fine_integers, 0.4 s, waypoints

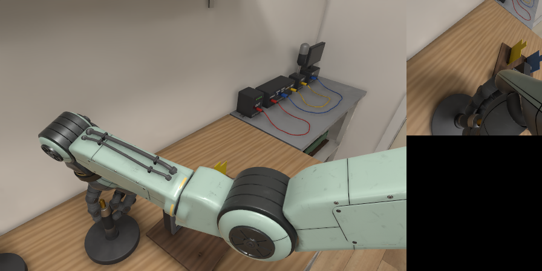R 746 102 111, 9 36 -93, -18 -91 -37, 21, tips 19 34 148, 31 71 150, 7 76 150, -13 51 68. Base. Camera 336 297 641, 45 -67 -59, -82 -58 3
74617,10184,11124,-27523,2692,-808,2075,1929,3407,14798,3121,7140,14967,742,7642,15033,-1347,5150,6756,0,0,0

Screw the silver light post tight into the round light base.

74414,10220,11115,-25475,10837,-2194,602,2148,6345,13802,2845,5831,14467,690,5830,14227,-1346,5159,6759,-13,0,5
